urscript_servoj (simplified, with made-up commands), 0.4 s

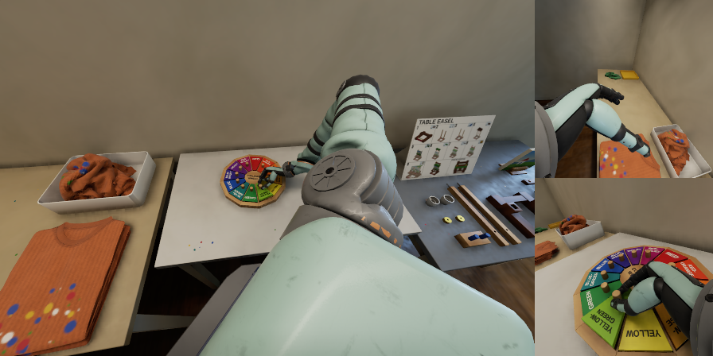R joints 51 89 -122 96 -99 -50 -90, 314 -409 44, 13 80 -59, 96 -26 -14, 4, tips 13 25 104, 13 48 105, 6 37 55. L joints 92 88 -44 124 -139 103 -83, 464 238 559, 59 -52 -61, -63 -77 5, 81, tips 13 10 103, 18 -89 104, 3 -89 105. Torso joints 329. Base. Head -54 50. Camera 61 -64 633, 34 -52 -78, -81 -58 4
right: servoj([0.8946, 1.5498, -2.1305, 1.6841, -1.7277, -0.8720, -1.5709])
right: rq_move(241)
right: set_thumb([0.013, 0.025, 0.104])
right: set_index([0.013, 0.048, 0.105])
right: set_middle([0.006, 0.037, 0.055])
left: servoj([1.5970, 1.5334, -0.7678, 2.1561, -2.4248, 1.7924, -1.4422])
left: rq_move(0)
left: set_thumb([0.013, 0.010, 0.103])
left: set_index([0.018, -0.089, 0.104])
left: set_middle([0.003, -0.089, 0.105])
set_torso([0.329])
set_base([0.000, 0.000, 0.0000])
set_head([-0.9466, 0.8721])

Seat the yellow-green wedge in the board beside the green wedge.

right: servoj([0.8204, 1.5319, -2.0805, 1.6826, -1.6141, -0.9443, -1.7288])
right: rq_move(255)
right: set_thumb([0.014, 0.032, 0.102])
right: set_index([0.014, 0.042, 0.104])
left: servoj([1.5971, 1.5322, -0.7687, 2.1549, -2.4257, 1.7924, -1.4425])
set_base([0.000, 0.000, 0.0004])
set_head([-0.9442, 0.8715])
